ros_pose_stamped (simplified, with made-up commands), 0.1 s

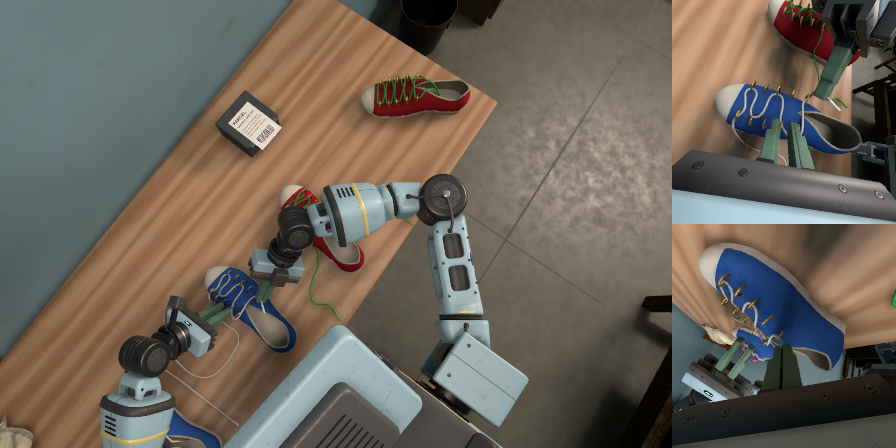R 497 -112 109, -6 77 -63, -75 -45 -48, 1. L 549 -32 110, -16 -63 -76, -97 -4 24, 12. Base. Camera 350 -181 1175, 10 -16 -98, -80 -60 1
right_pose: {position: {x: 0.4969, y: -0.1124, z: 0.1094}, orientation: {x: -0.829, y: 0.361, z: 0.201, w: 0.378}}
right_gripper: {position: 0.0008}
left_pose: {position: {x: 0.5487, y: -0.0320, z: 0.1100}, orientation: {x: 0.704, y: -0.620, z: 0.155, w: 0.309}}
left_gripper: {position: 0.0124}
base: {forward: 0.0000, left: 0.0000, turn_left: 0.000}

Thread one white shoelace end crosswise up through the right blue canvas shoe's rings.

right_pose: {position: {x: 0.4967, y: -0.1130, z: 0.1088}, orientation: {x: -0.839, y: 0.346, z: 0.196, w: 0.372}}
right_gripper: {position: 0.0000}
left_pose: {position: {x: 0.5667, y: -0.0263, z: 0.0970}, orientation: {x: 0.684, y: -0.624, z: 0.118, w: 0.361}}
base: {forward: 0.0000, left: 0.0001, turn_left: 0.000}
